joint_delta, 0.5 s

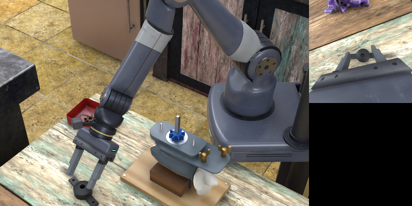R joints -21 48 100 107 21 50, 534 261 862, 43 53 -73, 77 -64 -1, 65. Torso joints 506. Camera 351 1047 1790, -1 -76 -65, -100 1 0

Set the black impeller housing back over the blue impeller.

R500557489613515383500
